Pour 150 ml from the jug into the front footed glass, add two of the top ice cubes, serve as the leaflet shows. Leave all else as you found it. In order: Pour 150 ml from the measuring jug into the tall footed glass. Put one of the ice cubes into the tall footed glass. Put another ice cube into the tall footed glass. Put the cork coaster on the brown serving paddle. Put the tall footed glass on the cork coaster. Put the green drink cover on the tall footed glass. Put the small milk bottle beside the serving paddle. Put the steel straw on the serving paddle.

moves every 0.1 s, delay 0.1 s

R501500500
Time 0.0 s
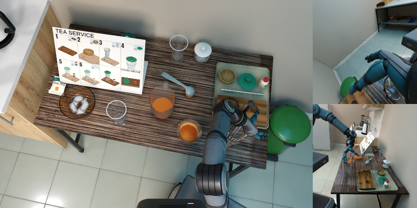C569 R606784340573552544530533411080t513490603i518589604m503590605e541718277

R501497500
R501490500e500491500
R501480500e500481499
R501471500e501473499
R501466500e501469498
R501467500e501469498
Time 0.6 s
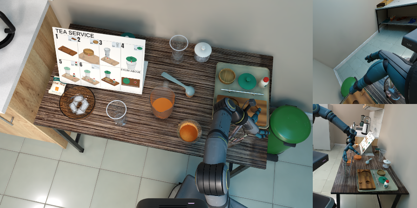C569 R606778340573552544530533411080t513490603i518589604m503590605e541711277

R501470499e500470500
R501478499e498474503
hold
hold
hold
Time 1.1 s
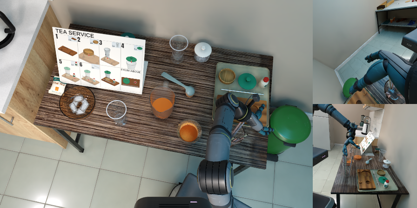C569 R606769340573552544530533411080t513490603i518589604m503590605e540702277

hold
hold
B501501503
B504504515
B508509533
B512513550
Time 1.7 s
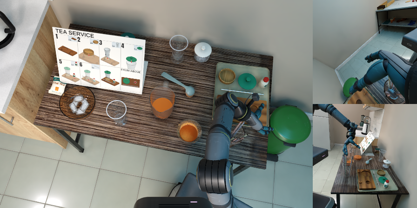C569 R603769342572552546532534412080t513490603i518589604m503590605e538702279

B514517562
B516518569
B516519570
B515517564
B512514552
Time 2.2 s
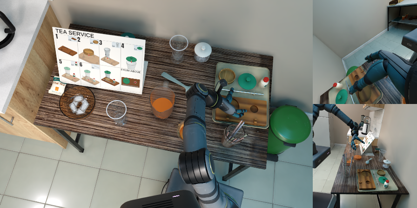C569 R574769362560552561551533421080t513490603i518589604m503590605e524702285

B508509535
B504504517
hold
hold
hold
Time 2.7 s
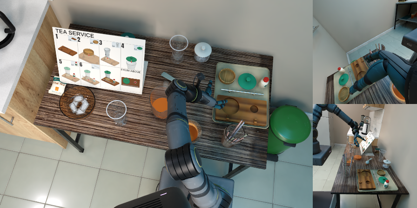C569 R561769367555552566558533425080t513490603i518589604m503590605e520702287

hold
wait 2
R498502503500496500500t500505501i500495501m500494500
R494504505500492499500t500511501i500489501m500489500
R489507509500487498500t500506502i500496501m500496500
R485509512500483497500t500517502i500490501m500494500
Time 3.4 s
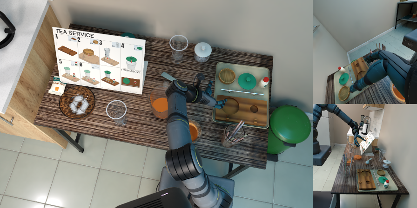C569 R560769368552552568561533428072t513497605i518581606m503582605e519702286

R482511515500479497500t500503500i500497500
R479512517500476496500t500500499i500498499m500496500
R478512518501474496500t500496498i500501499m500498500
R478512518501474496500t500504500i500496500m500496500
R478513517501474497500t501521499i500486500m500492499
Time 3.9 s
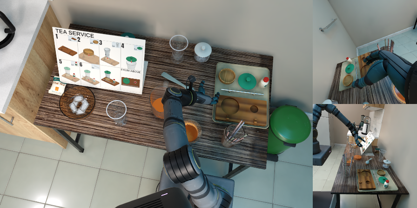C569 R552773375534549580580530448064t513501605i518578605m503578605e518702284

R479513516501474497500t500499500i500501500m500501500e490503494
R480513515501474497500m500503500
R481513515501473497500
R481513514501473496500
R481513514501473497500
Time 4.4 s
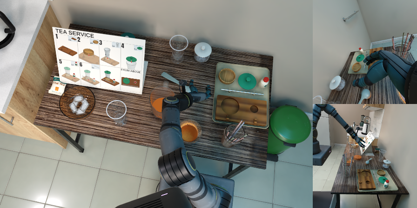C569 R544778381507547588594526478063t513502605i518577605m503578605e514704283

R482513513501474497500
R483512512500474497500
R485511510500475497500
R488511508499477496500
R488511507498477497500
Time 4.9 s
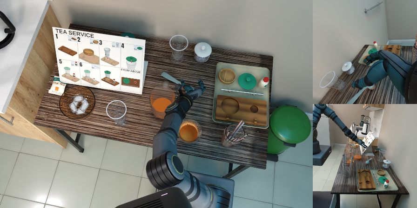C569 R536783386480546586597521511064t513501605i518578605m503578605e505710282

R488511508499475497500
R486508510499474497500
R486505510500473497500
R486504509500473496500
R488503508500473496500
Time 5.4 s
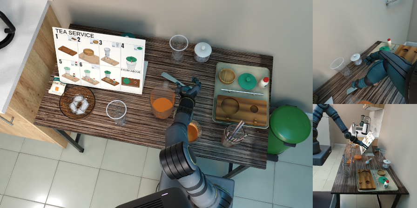C569 R530787389457550575590517540064t513501605i518578605m503578605e520704290

R489503507499473495500
R491503507499473494500
R492502506498473493500
R493503506498474493500
R494502505498474492500
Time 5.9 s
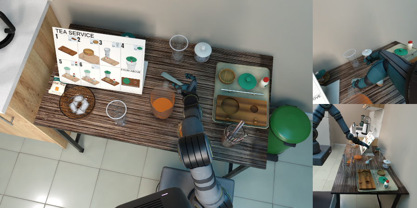C569 R526789391438555556573512568064t513501605i518578605m503578605e531703296

R494502505498475491500
R494502505499475490500e515504510
R493503504499476489500e511505510
R492505505499476488500e508506511
R491506505499476488500e506507512
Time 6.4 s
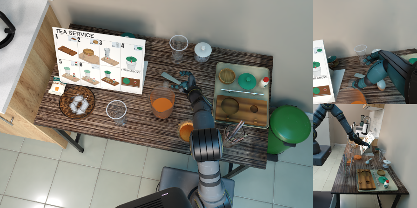C569 R523790392431564534549506587064t513501605i518578605m503578605e537704300

R491507506500478488500e504508512
R490508505500479488500
R491507505500483490500
R493506503500487492500
R496504503500491495500
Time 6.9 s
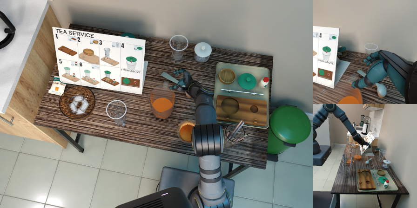C569 R519794393435574515524501597064t513501605i518578605m503578605e538707304

hold
R499501501
hold
hold
hold
hold
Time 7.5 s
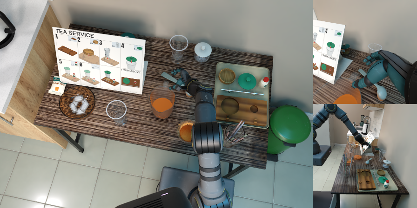C569 R518795394437577511518500598064t513501605i518578605m503578605e538708305

R495508500
R490517501500501500500
R486525501
R485529502
R487528502
R489526502
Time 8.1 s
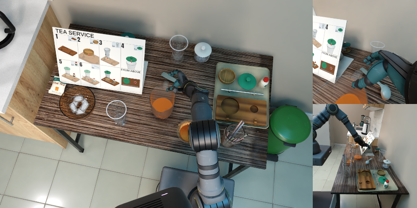C569 R514802394437577512519501598064t513501605i518578605m503578605e535712309

R491523501
R493520501
R495514500
hold
hold
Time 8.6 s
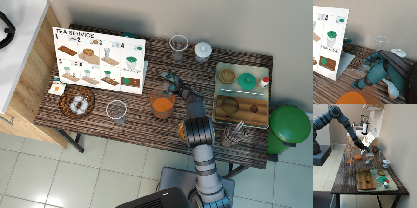C569 R511810395437577512519501598064t513501605i518578605m503578605e533717312

Rt500501500i500497500m500497500
R501500500t500504500i500495500m500495500
Rm500495500
Ri500495500m500495500
Rt500503500i500495500m500495500
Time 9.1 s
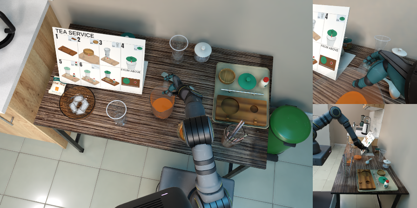C569 R510810395437577512519500598057t513504605i518573605m504573605e533717312

Rt500503500i500495500m500495500
Rt500504500i500495500m500495500
Ri500495500m499500500
Rt500504500i500495500m500501500
Rt500504500i500500499
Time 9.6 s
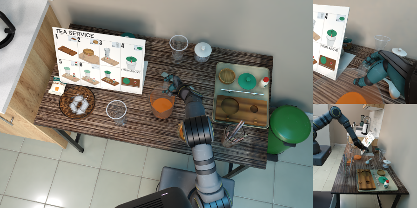C569 R510810395437577512519500598047t513508605i518567605m503569605e533717312

Rt500504500i500501500
Rt500504500i500496500m500498500
Rt501518497i500487498m500493499
Rt502530492i499479495m500489498
Rt503534490i499477494m500489498
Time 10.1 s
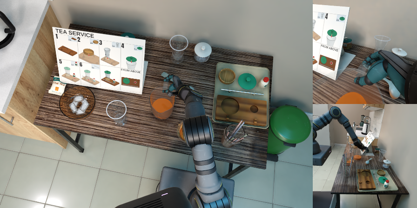C569 R510810395437577512519500598041t512512605i518565605m503567605e533717312

Rt504535489i499475493m500487497
hold
Rm501487497
Rt504535488
hold
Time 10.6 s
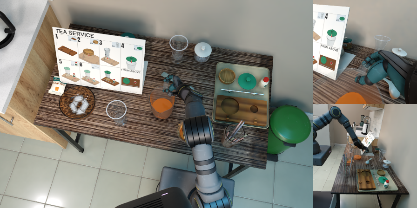C569 R511810395437577512519501598039t512513605i518564605m503566605e533717312

hold
R500491500501500500500
R499482500
R494473501502498500500
R488468501504496500500e499485486
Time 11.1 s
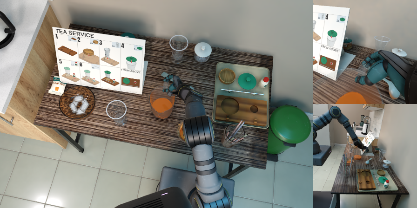C569 R510808395437577512518500598039t510513604i519563605m503566605e533715311

R478464502507493499500
R467462503510490499500t509535488
R457462505512487499500
R450462508513485500500
R445465510514483500500
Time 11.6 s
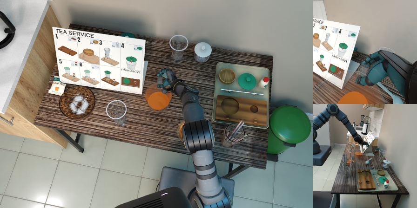C569 R500795396437576514508489599039t510513604i519563605m504566605e531711306

R442468511515483501500t509536488
R441472512516483501500e484512505
R439475512516483502500
R438478511516484503500
R437481510516484504500
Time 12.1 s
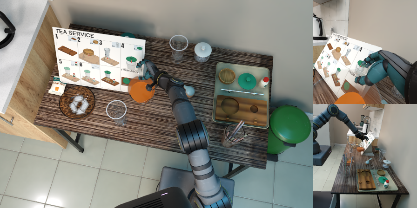C569 R477784401433573514486469594039t513512605i519563605m504565605e525715308

R437483508516484505500
R436485506516484506500
R437487501517485506500
R440488496516486507500
R447488490515487507500
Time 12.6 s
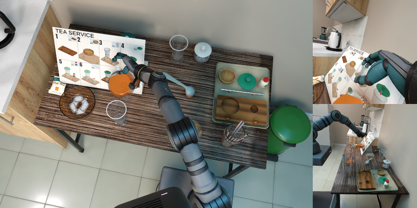C569 R453778404426566515470449580039t514512605i519563605m503565605e519726313

R456488487513489507500
R467489486511491506500
R477491488508494505500
R487494491505496503500
R493495495
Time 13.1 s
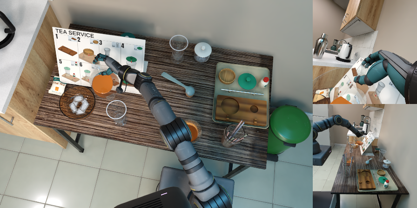C569 R437775400420558515465435567039t515512605i519563605m503565605e516731314

hold
hold
hold
hold
hold
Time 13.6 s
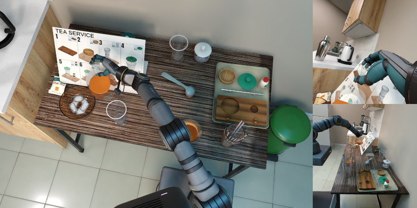C569 R436774399419557514464433565039t515512605i519563605m503565605e515732314

hold
R502498499
Rt503536488m501490497e497499498
R502497499
R502497499
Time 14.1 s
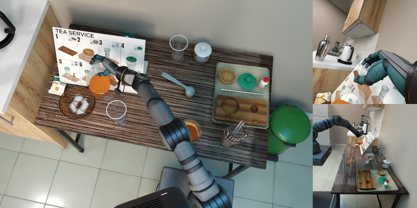C569 R436774399419557514464433565039t514512605i519563605m504565605e515731314

hold
hold
hold
R504497496503500502500
R508496492507500504500
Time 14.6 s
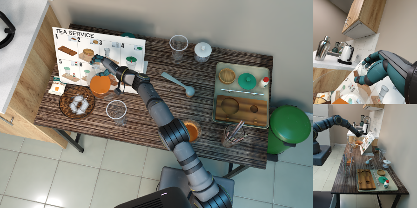C569 R436774399419557514464433565039t514512605i519563605m504565605e515731314

R513494485512500507500
R516493481516500509500
R517492478518500510500
R516492478518500510500
R513493481515500508500
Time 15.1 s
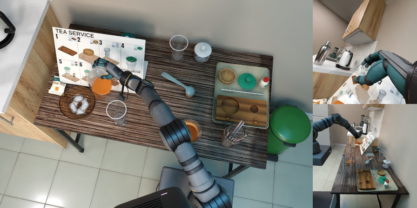C569 R440772393414546523471420553039t514512605i519563605m504565605e516727312

R510494485511500506500
R507496490508500505500
R505497493
R504497495504500503500t502536488
R503497495503500502500
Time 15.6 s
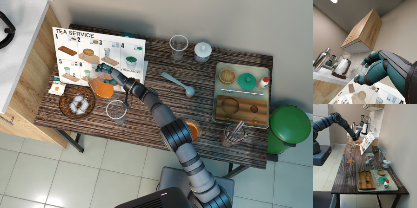C569 R443770389412537529477412542039t515512605i519563605m504565605e516727312

R503496496504500502500
R503496496504500502500
R503496496504500502500
R503496496503500502500
R503496496503500502500
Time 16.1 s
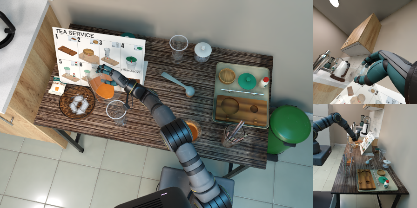C569 R444769387411533531479410538039t514512605i519563605m504565605e517726312

R503496496503500502500
R503496496504499503500
R503496496
R504497496504500502500
R504496496504500502500
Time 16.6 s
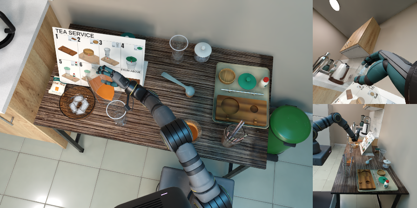C569 R444768386410530531482408534039t514512605i519563605m504565605e517726312

R504496496504500502500
R503496496503500502500
R503497496503500502500
R503497496503500502500
R503497495504500503500
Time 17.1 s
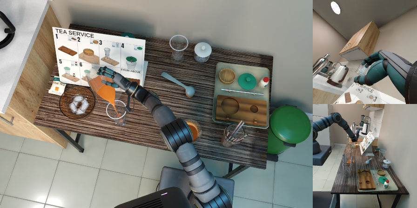C569 R445767385409527533483406530039t514512605i519563605m504565605e517726312

R503496496504500503500
R503497496504500503500
R504496496
R504497496503500502500
R504496496503500502500
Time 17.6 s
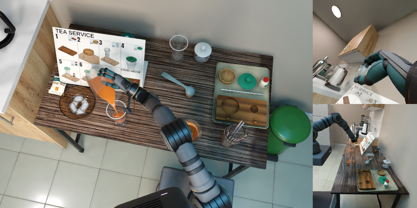C569 R446766383409522534486404526039t514512605i519563605m504565605e517727312

R503497495504500502500t501536488
R503497495504500502500
R503497495504500502500
R503497496504500502500
R503497496503500502500
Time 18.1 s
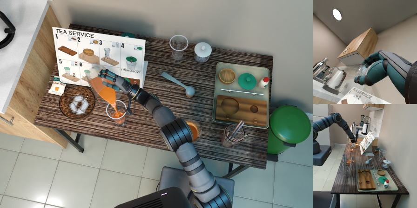C569 R447765382408519535488403522039t513512605i519563605m504565605e517727312

R503497496503500502500
R503497496504500502500
R504497496504500502500
R504497496504500502500
R504497496503500502500
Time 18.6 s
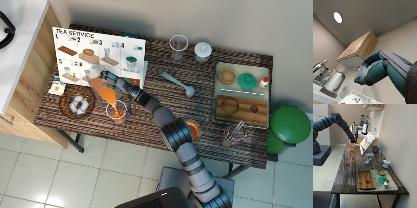C569 R448765380408515536490402517039t513512605i519563605m504565605e517727313

hold
hold
R501499499501499501500
R501499499
hold
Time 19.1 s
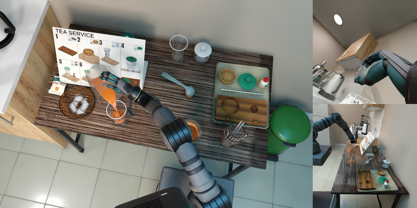C569 R448764379408513536492402515039t513512605i519563605m504565605e517727313

hold
hold
hold
hold
hold
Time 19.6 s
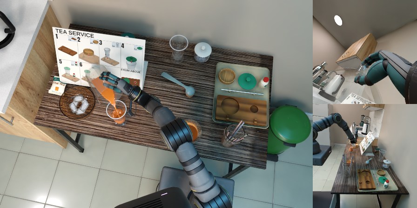C569 R448764379407513535492401515039t513512605i519563605m504565605e517727313

hold
hold
hold
hold
R499500504497501499500
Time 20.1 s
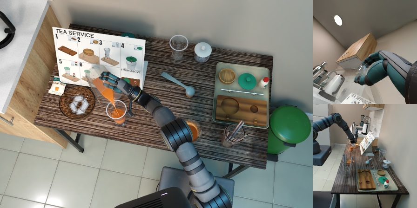C569 R448764379407513535492401515039t513512605i519563605m504565605e517727313

R497502508494501497500
R493505514488500494500
R490507519484500491500
R488510523481500489500
R487512526479500488500
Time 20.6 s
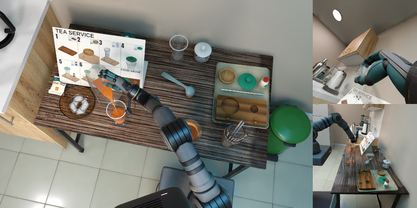C569 R446767383409523533486405527039t513512605i519563605m504565605e517727313

R487512527477500487500t504536488
R486510529477500487500
R487508528478501487500
R487506526480501489500
R490504521483501491500
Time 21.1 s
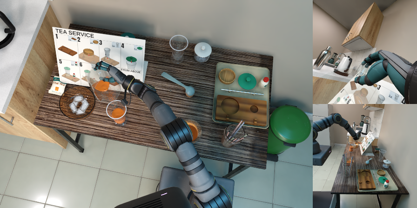C569 R440772393414546523471420552039t513512605i519563605m504565605e517728313

R493503516487501493500
R496501511
hold
R500499502
hold
